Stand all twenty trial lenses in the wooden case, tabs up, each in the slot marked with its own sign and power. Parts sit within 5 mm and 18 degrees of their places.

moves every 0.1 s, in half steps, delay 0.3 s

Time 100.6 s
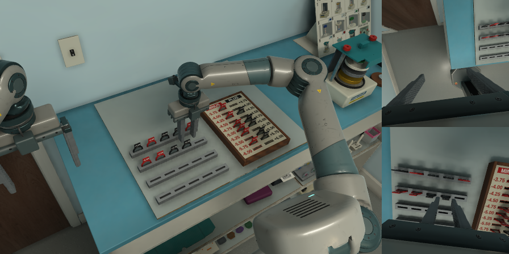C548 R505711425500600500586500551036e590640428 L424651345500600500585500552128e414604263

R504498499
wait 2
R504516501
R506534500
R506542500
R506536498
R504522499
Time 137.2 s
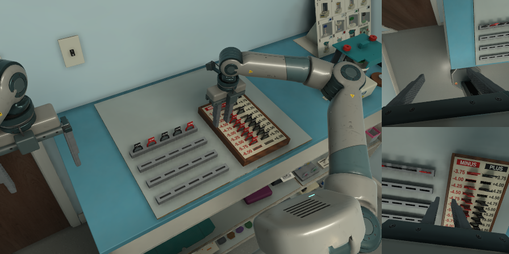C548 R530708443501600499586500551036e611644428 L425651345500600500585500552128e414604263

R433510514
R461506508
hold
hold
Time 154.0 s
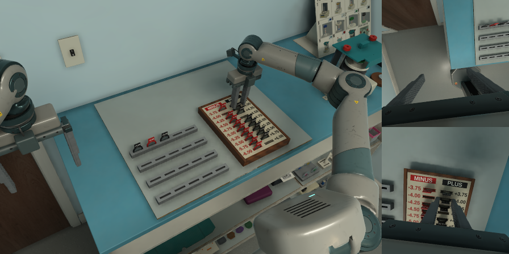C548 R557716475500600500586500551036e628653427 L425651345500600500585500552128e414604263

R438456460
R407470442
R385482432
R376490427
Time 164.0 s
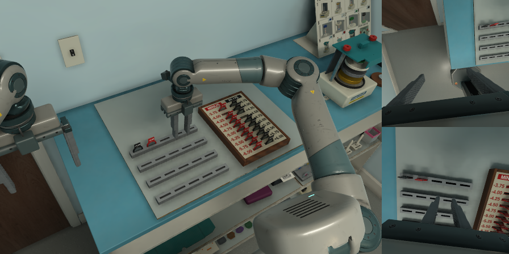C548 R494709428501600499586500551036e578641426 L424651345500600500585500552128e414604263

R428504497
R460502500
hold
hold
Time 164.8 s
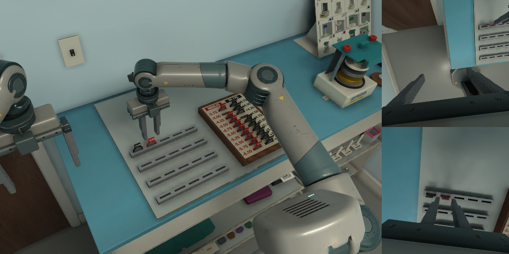C548 R473710427500600500586500551036e558644420 L424651345500600500585500552128e414604263

hold
R504498501
R507498502
hold
hold
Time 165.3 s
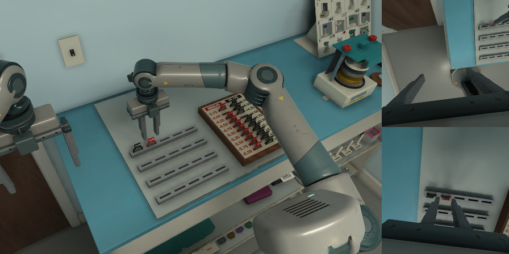C548 R473710427500600500586500551036e558644420 L424651345500600500585500552128e414604263

hold
hold
R501518498
R501536498
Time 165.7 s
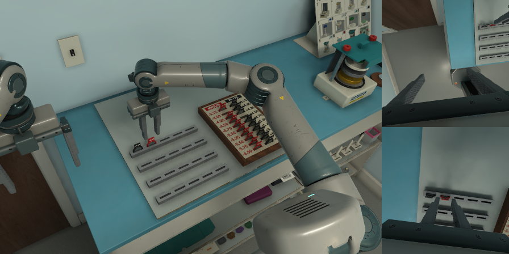C548 R473710427500600500586500551036e559644421 L424651345500600500585500552128e414604263

R501544498
R501536498
R504522499
hold
R504502499
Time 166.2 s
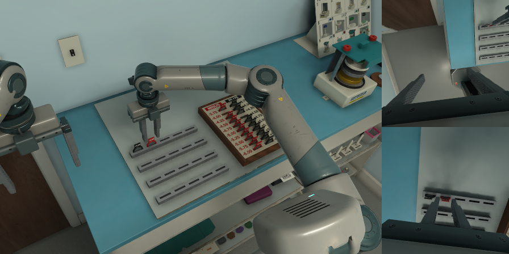C548 R473715427500600500586500551036e558647421 L424651345500600500585500552128e414604263

hold
R502498499501500502464
R502498499
hold
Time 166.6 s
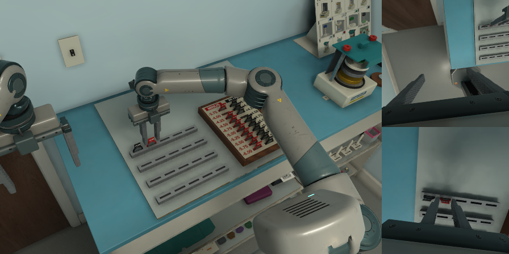C548 R473718427500600500586500551036e559648422 L424651345500600500585500552128e414604263

R504498499500500500500
R504494499
R503476497
R506454500
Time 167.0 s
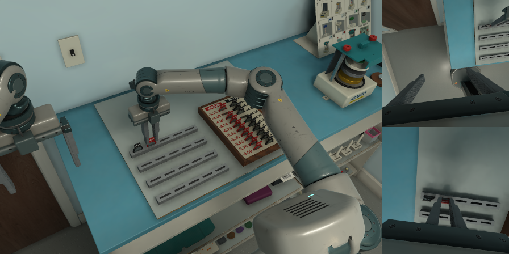C548 R473718427500600500586500551023e559648422 L424651345500600500585500552128e414604263

R524438511
R550436527
R577442541
R598450554
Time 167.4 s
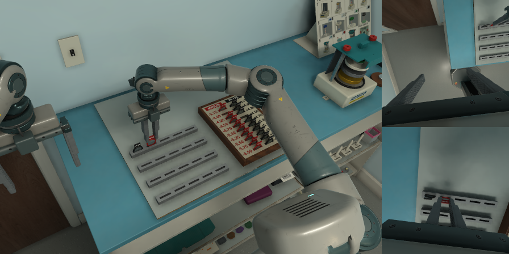C548 R474712427500600500586500551023e560645421 L424651345500600500585500552128e414604263

R610458559e594482522
R615464563e598484520
R617470563
R618474565
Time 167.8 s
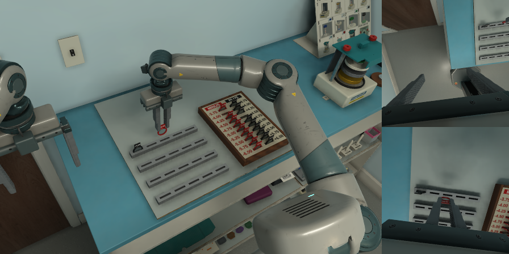C548 R487704435499600500586501551023e573641425 L424651345500600500585500552128e414604263

R618478565
R620480564
R620486564
R620488564e590506502
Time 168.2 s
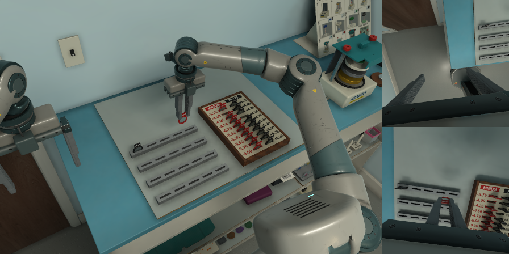C548 R506700445499600500586501551023e589640427 L424651345500600500585500552128e414604263

R620494564e585506499
R618498565
R610504559
R597510552
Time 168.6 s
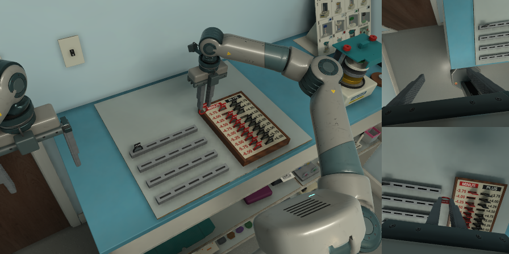C548 R527698457499600500586501551023e605641428 L425651345500600500585500552128e414604263

R577512541
R557512531
R534508517
hold
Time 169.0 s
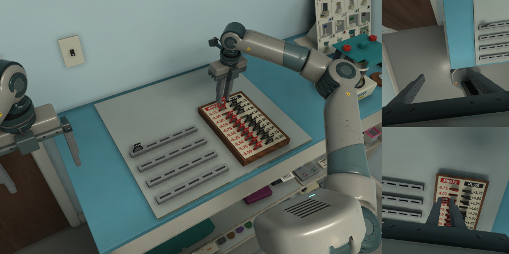C548 R541699465499600500586501551023e617643427 L425651345500600500585500552128e414604263

hold
hold
hold
hold
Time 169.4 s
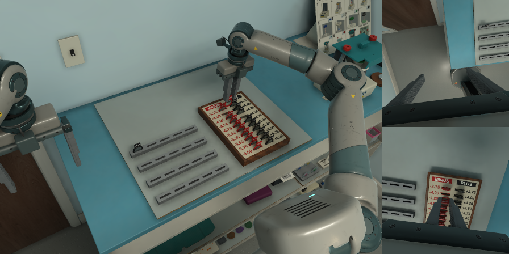C548 R545701467500600500586500551023e620645427 L425651345500600500585500552128e414604263

hold
R499498498
hold
R499498496
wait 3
R500520500
R501540502
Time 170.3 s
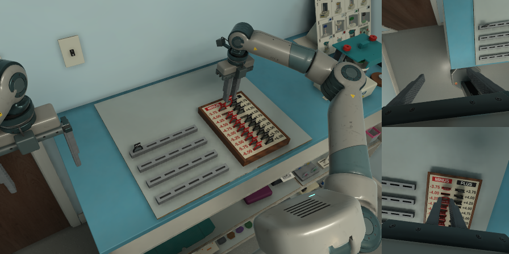C548 R545701467500600500586500551023e620645427 L425651345500600500585500552128e414604263

R501554502
R500552500
R501546498
R501542498
R501536498e499512502
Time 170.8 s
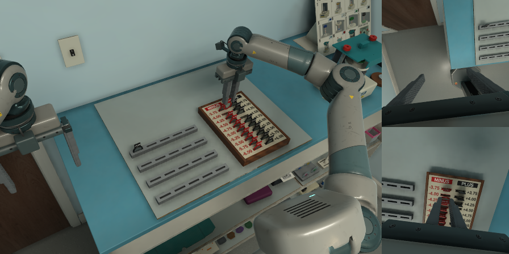C548 R545708468500600500586500551023e620648428 L425651345500600500585500552128e414604263

R502530499
hold
R501508498
R501502498
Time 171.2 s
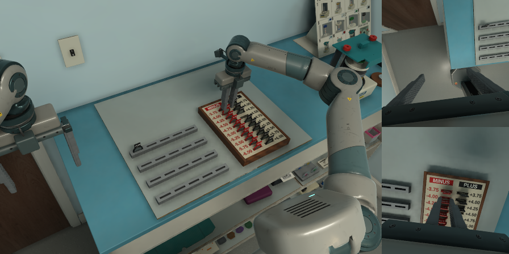C548 R545714467500600500586500551023e621650428 L425651345500600500585500552128e414604263

hold
hold
hold
R501498498500500500513
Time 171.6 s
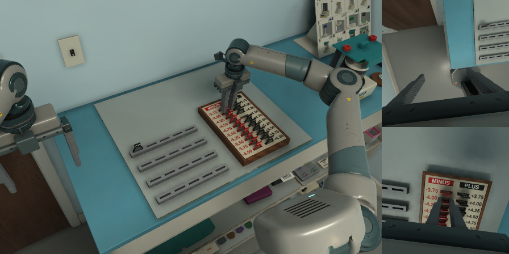C548 R545716467500600500586500551023e621651429 L425651345500600500585500552128e414604263

hold
hold
hold
R499486498
R499462498
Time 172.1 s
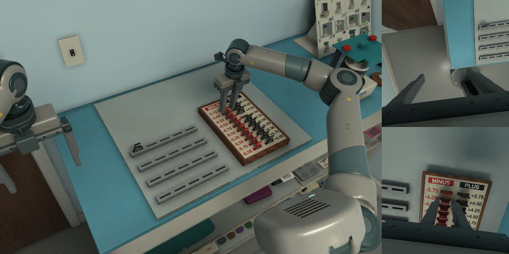C548 R545716467500600500586500551036e621651429 L425651345500600500585500552128e414604263

R484448488
R456450472
R421464453
R393478436
R378486428e401480505
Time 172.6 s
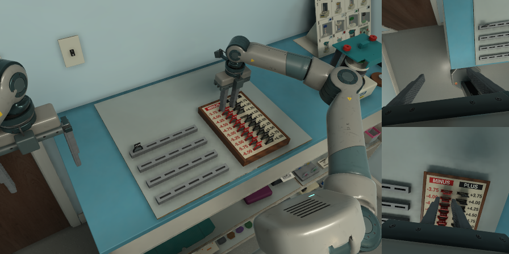C548 R542710466500600500586500551036e619648428 L425651345500600500585500552128e414604263

R372492422e392480501
R372496422
R371500420
R369500420
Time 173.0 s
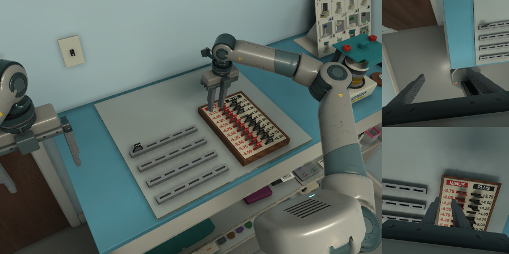C548 R527707458500600500586500551036e605645429 L425651345500600500585500552128e414604263

R370502422
R370504422e375498479
R370506422e374494471
R369506420e373498465
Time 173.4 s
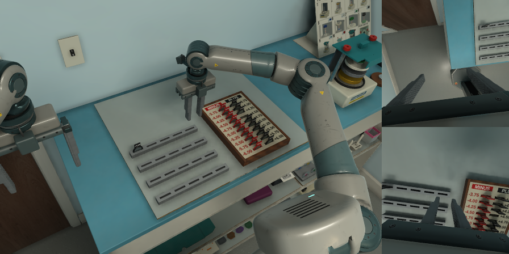C548 R506707445500600500586500551036e587643428 L425651345500600500585500552128e414604263

R371506420
R377508424
R387508432
R407508442
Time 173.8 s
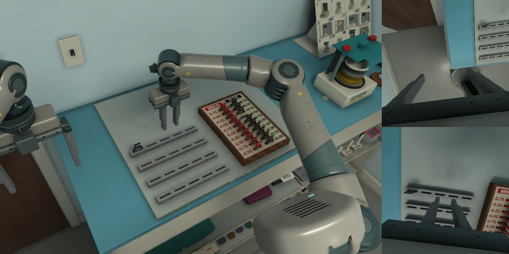C548 R484708433501600500586500551036e566642423 L424651345500600500585500552128e414604263

R428506455
R453504470
R474502483
hold
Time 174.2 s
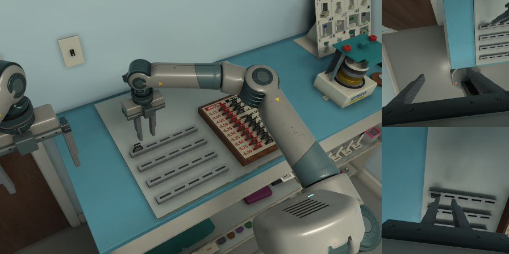C548 R466710423501600500586500551036e550644416 L424651345500600500585500552128e414604263

R499498496
hold
hold
hold
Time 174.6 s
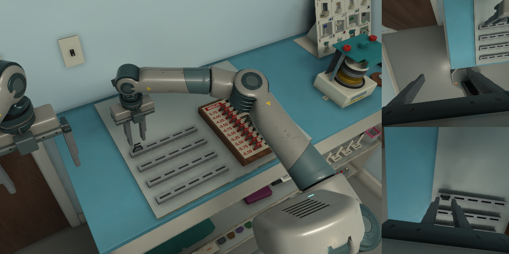C548 R461710420500600500586500551036e547645415 L424651345500600500585500552128e414604263

hold
R504498501
R506498500
hold
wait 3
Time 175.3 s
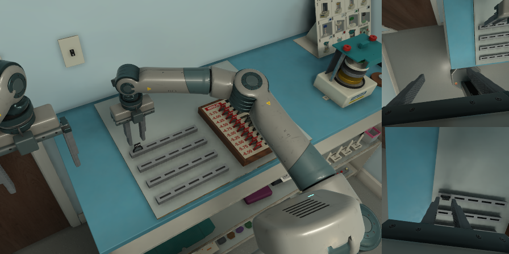C548 R462710420500600500586500551036e547645415 L424651345500600500585500552128e414604263

R502518499
R502536499
R504544499
R504538499
R504524499
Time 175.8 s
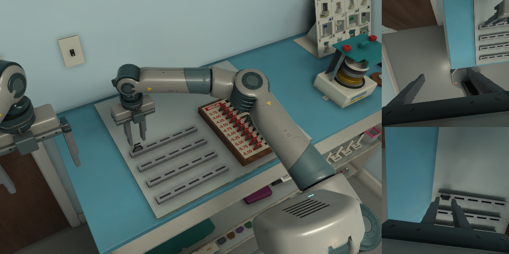C548 R462712420500600500586500551036e547646415 L424651345500600500585500552128e414604263

hold
hold
hold
R502498499500500500464
